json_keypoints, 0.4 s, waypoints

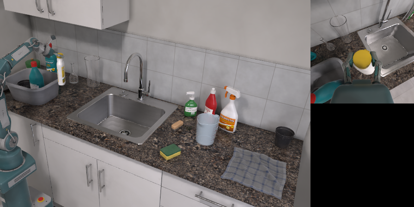R 527 9 1372, 79 -31 -52, -36 -93 1, 38. Base. Camera -826 -1419 2088, 77 41 -49, 49 -87 5
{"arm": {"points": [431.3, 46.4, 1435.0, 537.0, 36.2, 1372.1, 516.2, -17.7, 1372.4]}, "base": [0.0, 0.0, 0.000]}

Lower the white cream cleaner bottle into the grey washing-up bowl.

{"arm": {"points": [481.4, 175.4, 1431.4, 582.8, 157.1, 1369.0, 577.4, 137.9, 1369.1]}, "base": [0.0, -0.1, 0.000]}
